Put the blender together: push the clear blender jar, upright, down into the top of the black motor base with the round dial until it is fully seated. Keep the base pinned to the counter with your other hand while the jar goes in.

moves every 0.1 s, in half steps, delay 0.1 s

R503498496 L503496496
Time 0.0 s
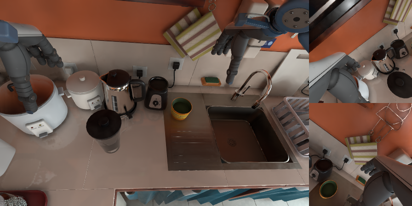C552 R571584367501600500496501600137t521485675i530648677m506649678r482650673l460647646e664570291 L435578326501600499503499400136t521515675i530352677m506351678r482350673l460353646e403594223

L503498496
Re494500501 Le503500501
Re497496499 Le503494496
R504500498e499492498 Le501490493
R503500496e499490498 L503498496e502488490
Re499488498 Le501486488
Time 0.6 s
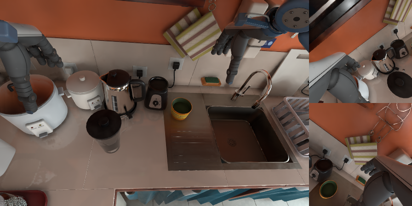C552 R571584367501600499496501600137t521485675i530648677m506649678r482650673l460647646e665568291 L435578326501600499503499400136t521515675i530352677m506351678r482350673l460353646e403591221

Re501486497 Le502482487
Re500484496 Le501480486
Re500482496 Le501478486
Re500484496 Le502480487
Re498486496 Le503482489
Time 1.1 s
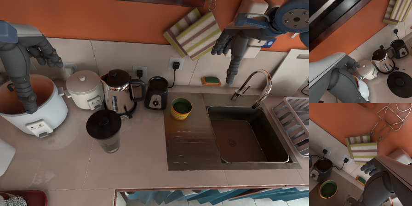C552 R571584367501600499496501600137t521485675i530648677m506649678r482650673l460647646e667563290 L435578326501600499503499400136t521515675i530352677m506351678r482350673l460353646e403586215

R502496499e498486496 Le504482491
Re496488497 L502496499e503484494
Re497490499 Le504488498
R503496496 L503496496
Re496498500 Le505498504
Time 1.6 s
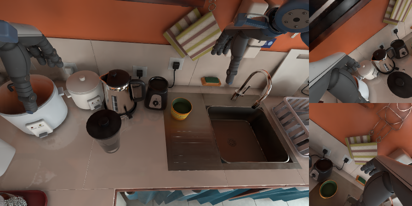C552 R571584367501600499496501600137t521485675i530648677m506649678r482650673l460647646e668560289 L435578326501600499503499400136t521515675i530352677m506351678r482350673l460353646e402581212

hold
hold
hold
hold
R498508505500500504500 L504504498501500497500
